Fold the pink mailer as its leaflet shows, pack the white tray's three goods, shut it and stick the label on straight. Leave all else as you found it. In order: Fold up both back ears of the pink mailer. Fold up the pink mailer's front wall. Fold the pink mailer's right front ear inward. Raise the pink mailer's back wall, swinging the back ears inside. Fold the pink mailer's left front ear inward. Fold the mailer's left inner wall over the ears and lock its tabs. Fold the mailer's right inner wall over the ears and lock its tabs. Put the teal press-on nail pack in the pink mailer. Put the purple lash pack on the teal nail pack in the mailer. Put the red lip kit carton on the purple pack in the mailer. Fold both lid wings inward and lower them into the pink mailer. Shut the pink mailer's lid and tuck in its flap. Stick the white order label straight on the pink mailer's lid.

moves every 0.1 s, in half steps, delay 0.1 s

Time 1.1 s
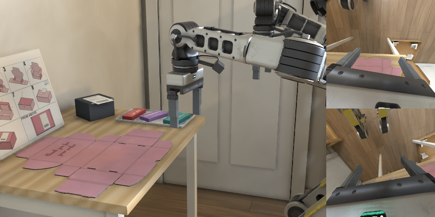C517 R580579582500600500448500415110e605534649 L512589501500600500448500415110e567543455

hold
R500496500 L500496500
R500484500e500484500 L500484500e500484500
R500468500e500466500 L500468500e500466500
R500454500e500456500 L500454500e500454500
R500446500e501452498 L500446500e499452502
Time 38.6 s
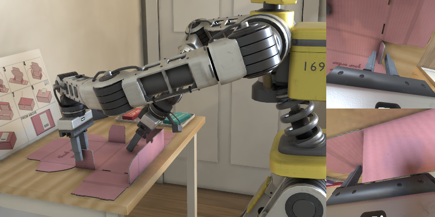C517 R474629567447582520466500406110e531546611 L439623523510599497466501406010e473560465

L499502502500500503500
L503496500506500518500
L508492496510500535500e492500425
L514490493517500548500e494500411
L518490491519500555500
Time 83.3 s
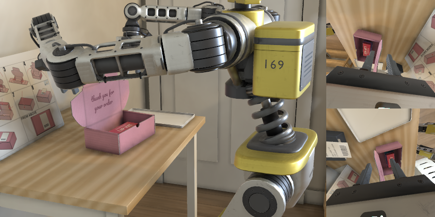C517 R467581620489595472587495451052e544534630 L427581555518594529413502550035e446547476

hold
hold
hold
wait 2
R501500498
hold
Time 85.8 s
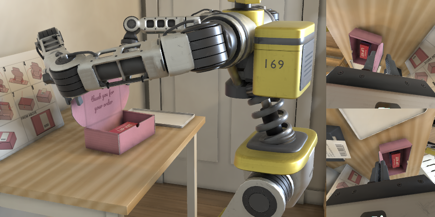C517 R463592618486594469587496450002e543540630 L429592558518594529410504544030e448552477

hold
hold
hold
hold
R505500497502516501500 L506500500502484501500
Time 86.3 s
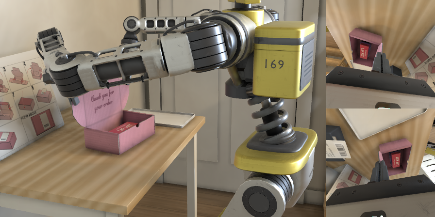C517 R463592618486594469587496450002e543540630 L429592558518594529410504544002e448552477

R516500487503546505500 L518500494503456505500
R524500481505568507500e572486526 L528500492504436508500
R525500477504574508500 L532502493506428508500e497508453
R520502473501576508500 L532502496506428508500
R517502470501576508500 L533502499508428506500
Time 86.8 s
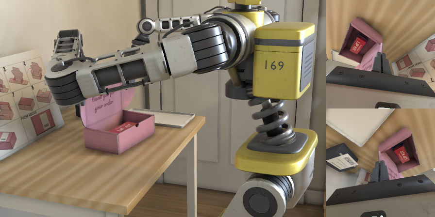C517 R468592614468593484553503415002e555538634 L435592557497593536400497498002e447554468

R513502472499574507500 L530504504507428504500
R508504472496574505500 L525504508506428500500
R501502474495574503500 L521502512505428497500
R496502473494576500500 L518502515504428495500
R492502475493576502500 L517502517504428495500
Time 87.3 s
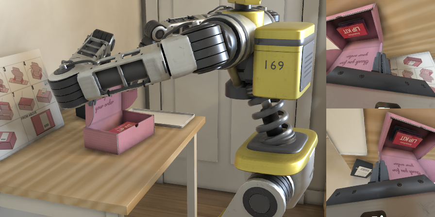C517 R470592607460591508487503401002e557538635 L442592558472591530422497437002e448557470

R491502477495574503500e442496482 L515500520505428497500e511502562
R497504479499558510500 L517504514509444505500
R509512484508532522500 L520510501516470518500
R524522484519510534500 L526522488521490534500
R533530483526500543500 L531530479527500546500
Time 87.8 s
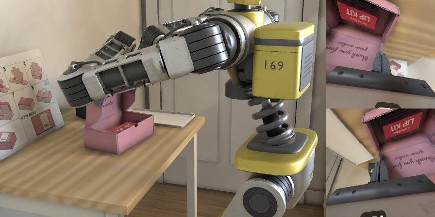C517 R470594601457586529442499419002e547538632 L447594561454586522459502409002e450559482

R535538483530498549500e520542504 L532538477527504552500
R533542486531498550500e511556496 L530542480529504553500
R529546488530498549500e503568490 L525544482527502552500
R522548490531498550500e495580481 L520546485527502554500
R518550491533498551500e489584473 L515548489527502554500
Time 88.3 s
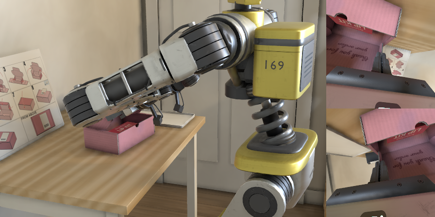C517 R479604597425547546446496416002e552552632 L455605556423548542454504411002e453570475

R512534495522498536500 L511532493520502538500
R505514497
L500500500503498503500
R500502500500500500500
hold
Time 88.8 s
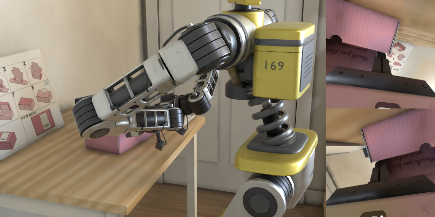C517 R481610596417524550447495415002e550564628 L457610554415525547453504412002e458577476

hold
hold
hold
L497498500
L497496500
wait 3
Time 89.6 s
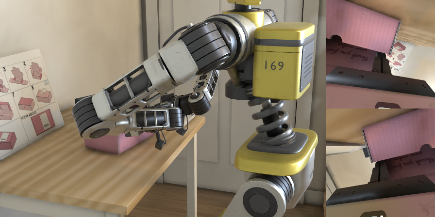C517 R481610596417524550448496415002e550564628 L457610555415524547453504412002e458577476

R500500500500500500516
hold
hold
hold
R507496495
R528490482500502500500e521522497
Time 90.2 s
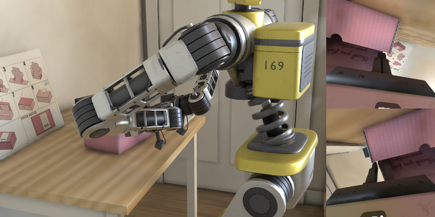C517 R481610596417524550448496415018e550564628 L457610555415524547453504412002e458577476

R547484487500502497500e553526505
R558480525501496493500e587488526
R545478559507484482500e605434543
R513472566512470461500e602394541
R485468555516462443500e583386528
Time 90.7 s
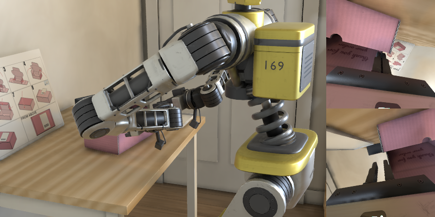C517 R491606599417529547451501413018e567561633 L457610555415524547453505412002e458577476

R475468545518460442500e559402513
R469472537515462445500e526422506
R450482526515462445500e472428502 L500500500500500500500e500502500
R429490513515462445500 Le499498502
R409502502517462446500
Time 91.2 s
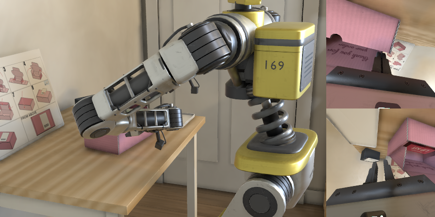C517 R484599611428564526492530405018e577537637 L457610555415524547453504412002e458577476

R394510492514466449500
R388516484514468452500
R389518477513470453500
R400530458511474462500
R415544436508480472500
